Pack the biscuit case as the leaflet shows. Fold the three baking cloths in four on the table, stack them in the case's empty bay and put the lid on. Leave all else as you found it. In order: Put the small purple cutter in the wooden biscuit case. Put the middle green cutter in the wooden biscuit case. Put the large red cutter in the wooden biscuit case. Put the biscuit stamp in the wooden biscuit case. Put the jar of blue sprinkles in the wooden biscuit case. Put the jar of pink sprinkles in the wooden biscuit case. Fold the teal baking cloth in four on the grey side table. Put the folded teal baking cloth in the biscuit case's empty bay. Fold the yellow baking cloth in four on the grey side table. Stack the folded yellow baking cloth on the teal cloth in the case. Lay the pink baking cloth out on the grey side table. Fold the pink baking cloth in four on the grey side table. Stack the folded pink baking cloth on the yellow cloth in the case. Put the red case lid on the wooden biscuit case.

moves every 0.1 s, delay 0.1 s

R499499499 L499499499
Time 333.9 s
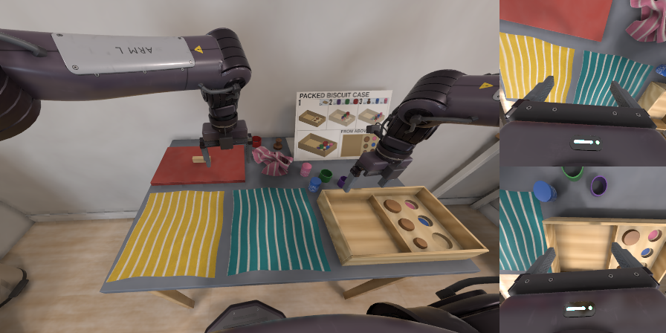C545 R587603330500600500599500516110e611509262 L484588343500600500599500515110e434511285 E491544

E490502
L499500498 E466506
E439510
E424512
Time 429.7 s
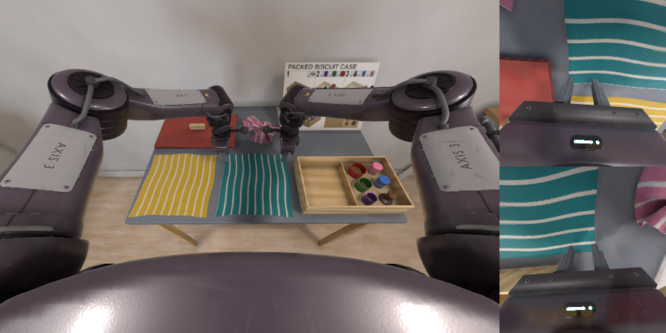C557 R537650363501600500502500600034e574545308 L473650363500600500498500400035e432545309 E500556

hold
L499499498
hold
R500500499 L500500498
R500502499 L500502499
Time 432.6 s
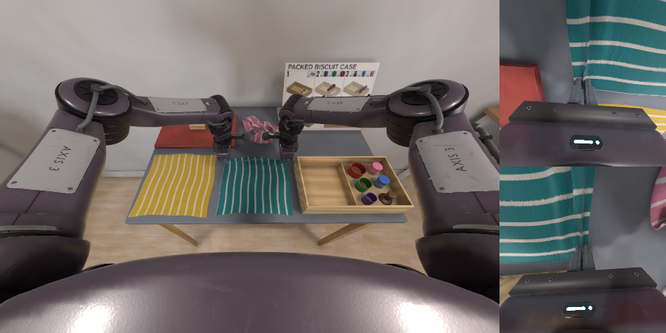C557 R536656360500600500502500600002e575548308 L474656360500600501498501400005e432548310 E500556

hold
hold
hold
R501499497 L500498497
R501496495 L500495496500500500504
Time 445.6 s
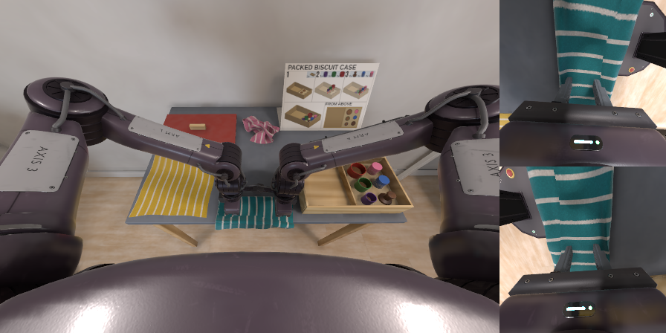C557 R527656304500600500502500600040e589547303 L486656305500600500498500400040e423547308 E500556

R500500490 L500500488
R500500492 L500500490
R500500495 L499500494
R500500497 L499500497
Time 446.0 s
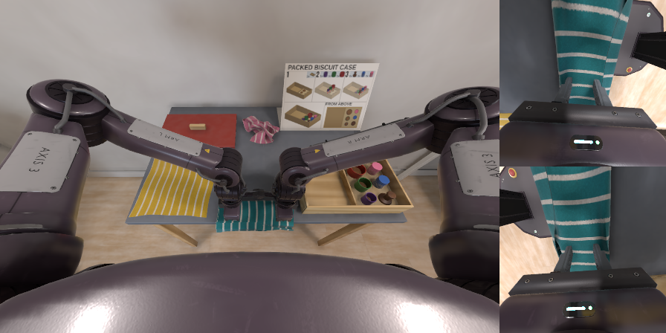C557 R527656301500600500502500600040e589548303 L486656301500600500498500400040e423548308 E500556

hold
hold
L500500499
hold
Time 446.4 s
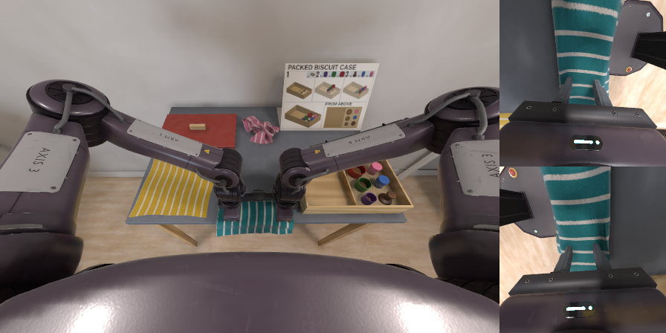C557 R527656300500600500502500600040e589548303 L486656301500600500498500400040e423548308 E500556

hold
hold
hold
hold
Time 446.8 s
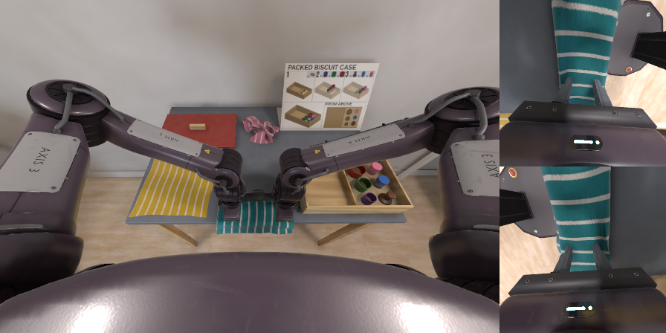C557 R527656300500600500502500600040e589548303 L486656301500600500498500400040e423548308 E500556

hold
hold
hold
hold
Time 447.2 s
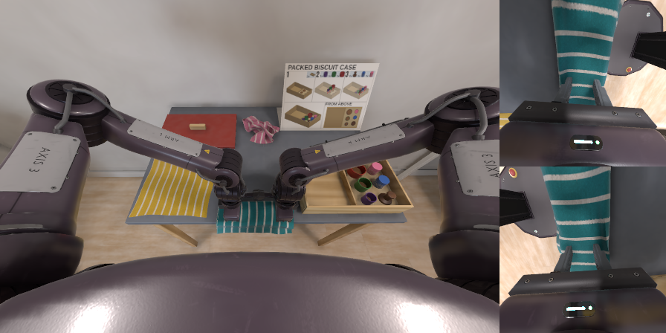C557 R527656300500600500502500600040e589548303 L486656301500600500498500400040e423548308 E500556

hold
hold
hold
hold
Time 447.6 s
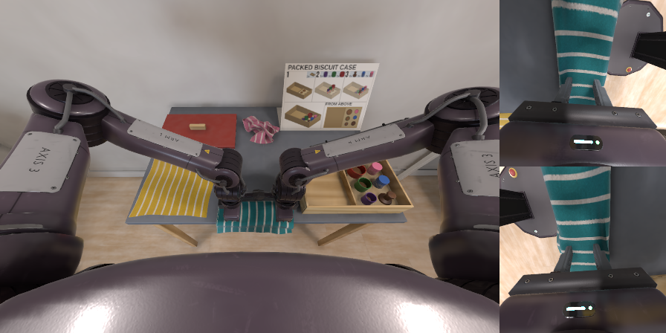C557 R527656300500600500502500600040e589548303 L486656301500600500498500400040e423548308 E500556

hold
hold
hold
hold
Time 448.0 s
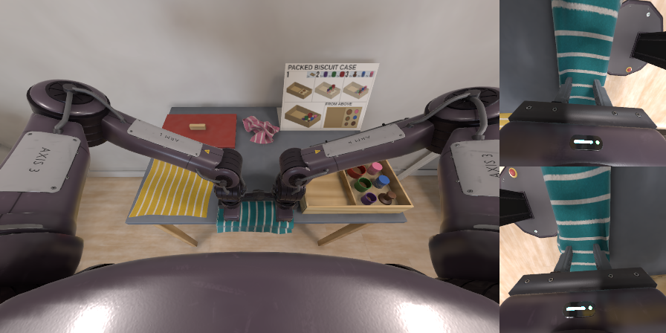C557 R527656300500600500502500600040e589548303 L486656301500600500498500400040e423548308 E500556

hold
hold
hold
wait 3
R500500501 L500500501
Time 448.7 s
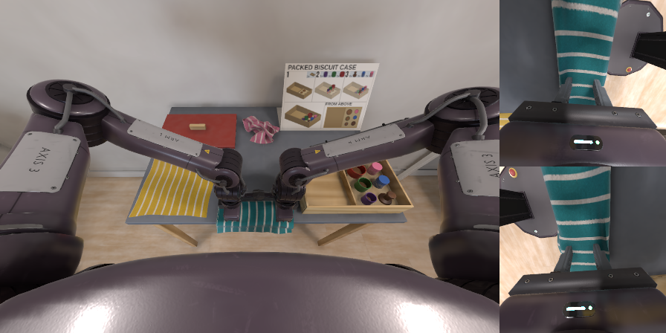C557 R527656300500600500502500600040e589548303 L486656301500600500498500400040e423548308 E500556

R500500503 L500500504
R500500508 L500500508
R500500512 L499500511
R500500513 L499500514
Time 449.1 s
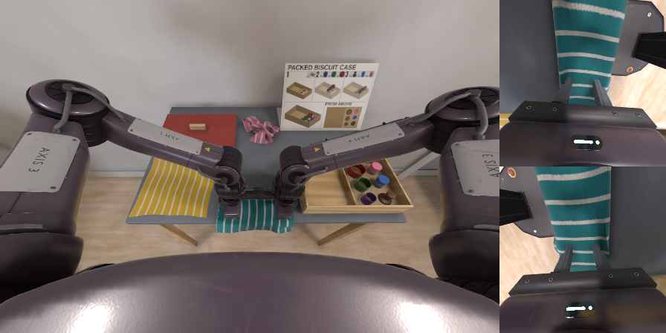C557 R527656303501600500502500600040e589548304 L486656304500600500498500400040e423548308 E500556

R499500513 L500500514
R499500514 L500500514
R500500513 L499500513
R500500513e498498501 L499500514
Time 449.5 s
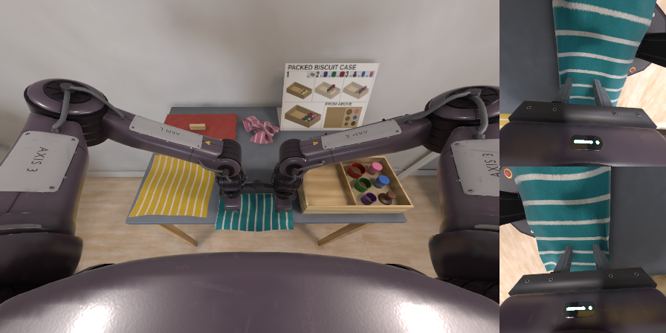C557 R527656309501600500502500600040e589548304 L486656310500600500498500400040e423548308 E500556

R499500513e496496502 L500500514
R499500513 L500500514
R500500513 L500500514
R500500513 L500500513
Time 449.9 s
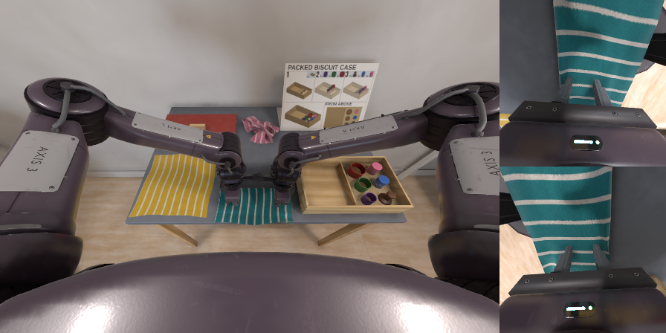C557 R526656315500600500502500600040e587546304 L486656317500600500498500400040e423547308 E500556

R500500513 L500500513e504498501
R500500513 L500500514e504498501
R500500513 L499500514e504499501
R499500513 L499500514
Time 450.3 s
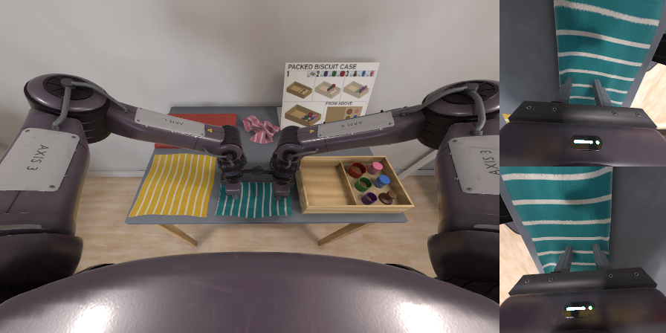C557 R527655321501600500502500600040e586546305 L486655323500600500498500400040e425546309 E500556

R499501512 L499500513
R500500508 L499500508
R500500505 L500500505
L500500502
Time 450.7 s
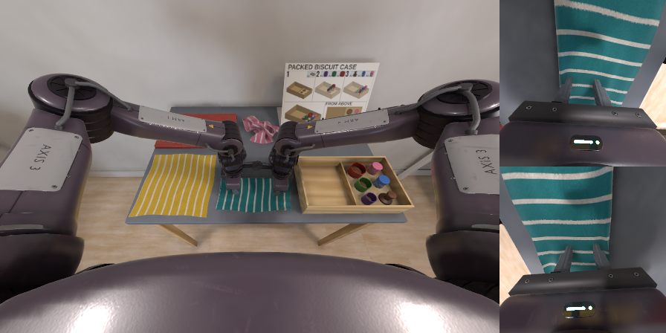C557 R526656326501600500502500600040e585546305 L486656328500600500498500400040e426546309 E500556

hold
hold
R500500501500498500500 L499500499500498500500
R500500504500496500500 L499500499500496500500
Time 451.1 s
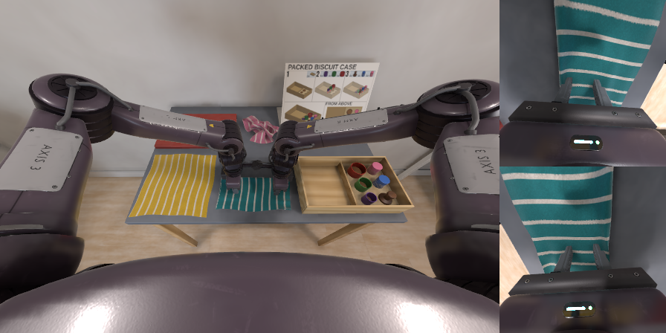C557 R526656326500600500502500600040e585546305 L486656328500600500499500400040e426546309 E500556

R499500508500493500500 L499500498500493500500
R499500511500490500500 L499500497500490500500
R498500513500489500500 L500500497500489500500
R498500514500488500500 L500500497500488500500
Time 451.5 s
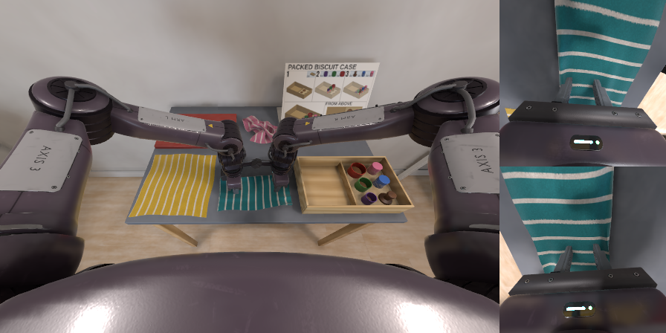C557 R526656331500600499489501599040e583546306 L485656328500600500511500401040e425547309 E500556

R498501514500488500500e488496504 L500500496500488500500
R497501514501488500500 L500500496500488500500
R497500513500488500500 L501500497500488500500
R496500513500487500500 L502500497500487500500e502502501
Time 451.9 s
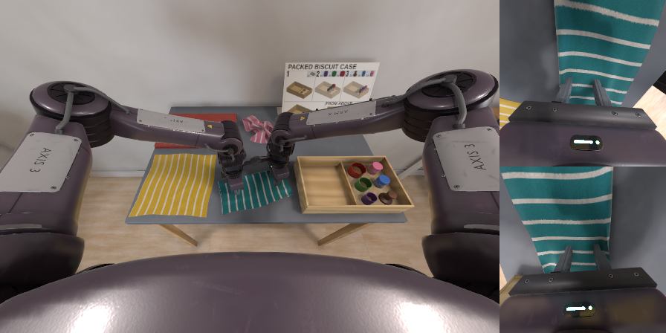C557 R525655337501600500471500596040e579544307 L486655327500600500529500404040e424549308 E500556

R496501514500487500500 L502500497500487500500
R495501513500487500500 L502500496500488500500
R495500513500488500500 L503500496500488500500
R495501513500488500500 L503500497500487500500
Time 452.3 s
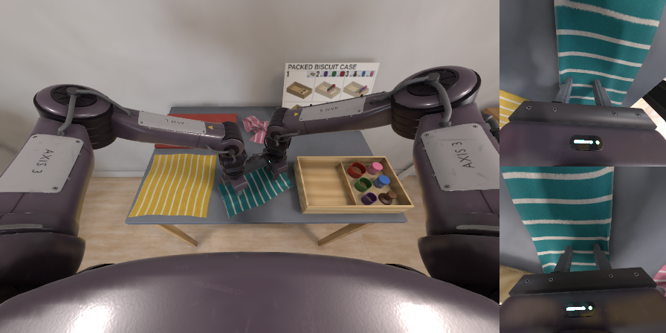C557 R523656344500600499453501588040e574543309 L487656325500600500547500412040e424550308 E500556

R494501513500487500500 L504500497500487500500
R494500512500487500500e491508503 L504500497500487500500
R494501511500487500500 L504500497500487500500
R494501511500487500500 L505500498500487500500
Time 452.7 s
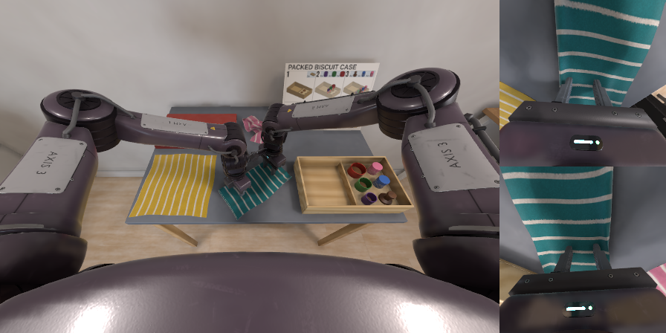C557 R521656350500600499437501578040e569545310 L488656324500600500564500423040e425552308 E500556

R493501511501487500500e486507502 L506500498500488500500
R493501510501487500500e489509502 L506500498500488500500
R493501508500487500500e487507502 L506500497500487500500
R492501508500488500500 L506500496500487500500
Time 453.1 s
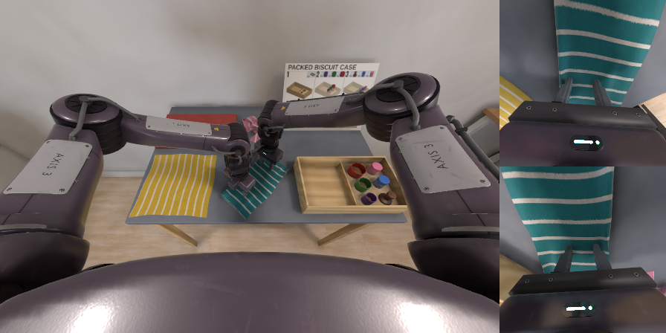C557 R518656355500600500423500563040e564547310 L491656324500600500577500437040e426554309 E500556

R491501506500488500500 L506500495500487500500
R491501504500487500500e486505501 L506500495500487500500
R490501503500487500500e488510502 L506500494500488500500
R490501502500487500500 L506500494500488500500
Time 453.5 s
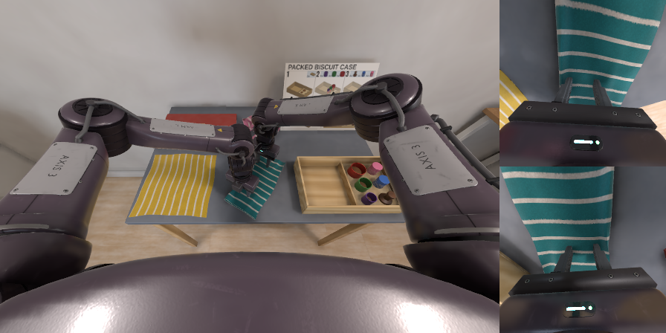C557 R514656358500600500412500547040e559547311 L493656322500600500588500453040e428556309 E500556

R490501501500487500500 L507500494500487500500
R490501500500487500500 L507500494500487500500e506502501
R490501499500487500500 L507500494500487500500
R490501499500487500500 L507500494500487500500
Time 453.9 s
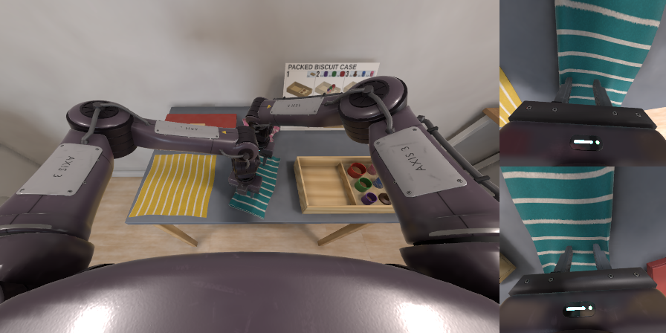C557 R510656359500600500404501529040e554548311 L496656320500600500596500472040e429558309 E500556

R490501499500487500500e489508500 L508500495500487500500
R490501498500488500500 L508500495500488500500
R491501497500489500500 L507500496500489500500
R492501497500490500500 L506500497500490500500
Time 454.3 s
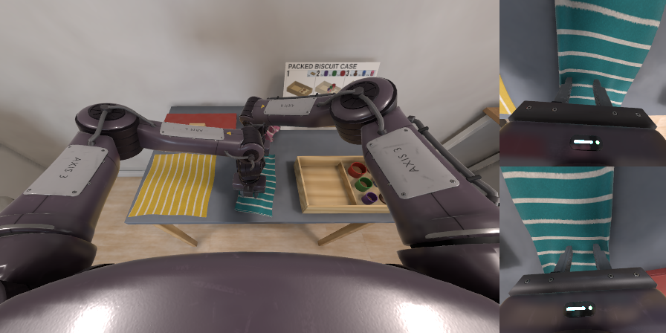C557 R505655359500600499401500510040e551549311 L500655318500600500600500490040e432560309 E500556

R494501498500493500500 L505500497500493500500
R496501498500496500500 L503500498500496500500
hold
hold
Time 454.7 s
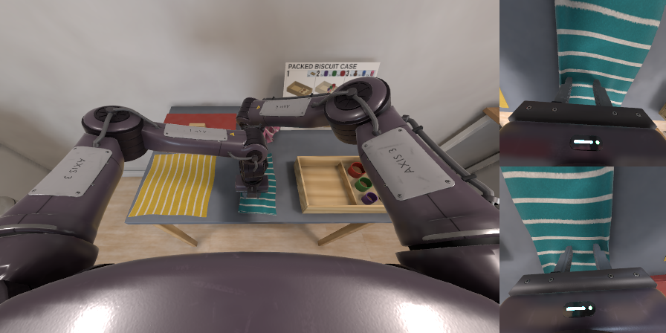C557 R503655359500600499400500501040e548549310 L501655317500600500600500500040e433561309 E500556

hold
R500496498 L500495499
R501490499500500500494 L500489499500501500494e497501499
R504485500500504500500 L497485503500503500500e494497499
R507484499500508500500 L495485506501507499500e495486501
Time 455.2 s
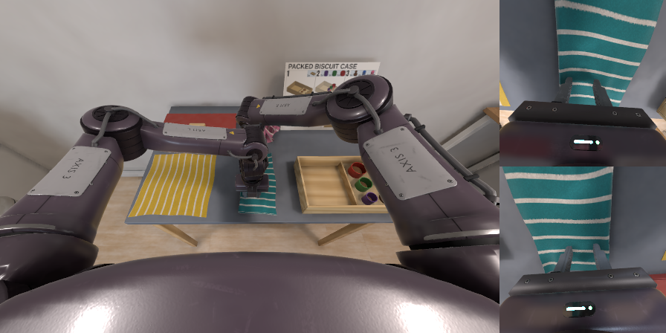C557 R503654358500600499400500500040e548547310 L501653317500600500600500499040e433561309 E500556

R509489500500512500500 L492489509501512500500e496479502
R511494501500514501494 L491494511501515500494e496483501
R512497501499515501500 L490497513500515500500
R513497502499516500494 L489497513500515500494
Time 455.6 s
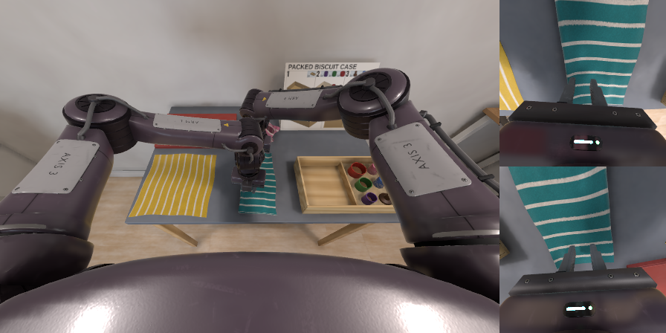C557 R506649359500600499401500517028e553545311 L498649321501600501599500483028e430554309 E500556

R512497502500516500500 L489497513501516500500
R512497501500516500500 L489497512501516499500
R512497500499516500500 L490497512501516499500
R512497502499516500500 L490498513501516500500
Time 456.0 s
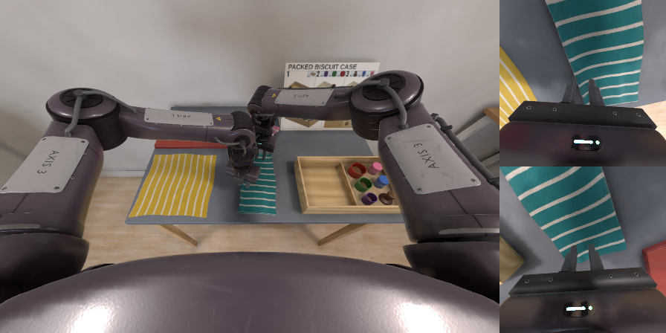C557 R511648360499600499407500537022e558546310 L494648327501600501593499463022e427552309 E500556

R512497502500516500500 L489498513501516500500
R511498501500516500500 L490497513501515500500
R509498501499515500500 L491497513501515500500e499491500
R509498501499515500500 L492498513500516500500
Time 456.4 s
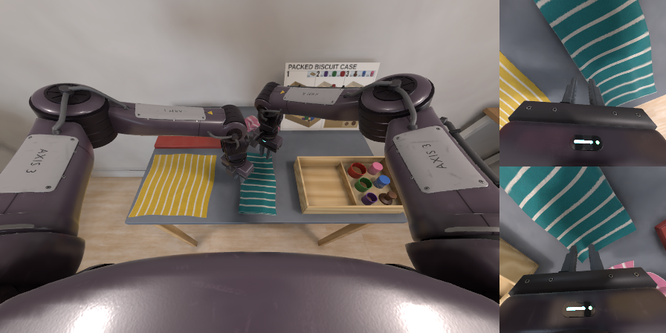C557 R517647361498600498421500562022e562547310 L489647333502600502579500439022e424549308 E500556

R508498501500516501500 L494498514500516500500
R508499501500516500500 L495499514501516500500
R507499502499516500500 L498498516501516499500
R506499502500516501500 L499499519501515499500
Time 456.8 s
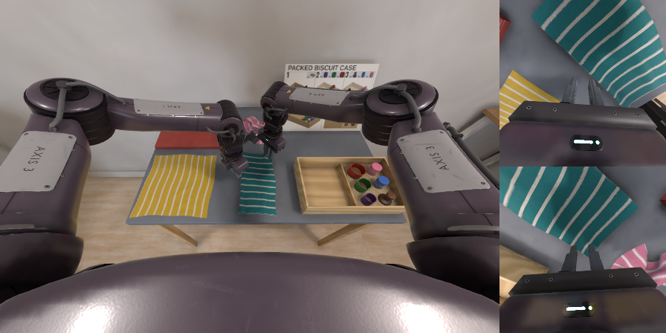C557 R520648363497600498436500577022e565549310 L486648339503600502564500423022e424547308 E500556

R506499502500515501500 L500499520501515499500
R505499503500515501500 L503499520501516499500
R503499503500516501500 L505500521500516500500
R502500502500516501500 L505500521500516500500
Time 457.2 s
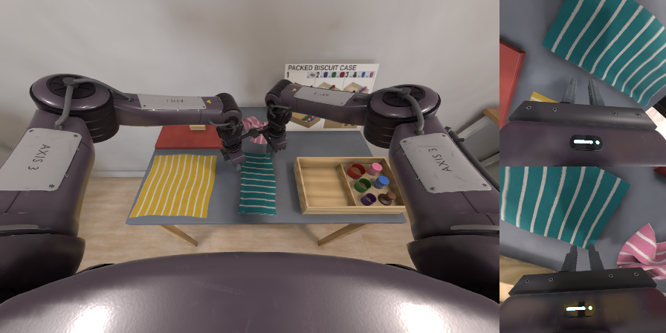C557 R523648364496600498459500591022e567551310 L486647349505600502541500409022e428546309 E500556

R501501502500515500500 L506500521501516499500
R500501502500516500500 L506500521501515499500
R499500501499516501500 L506501521501515499500
R500501501500515501500 L505501520501515499500
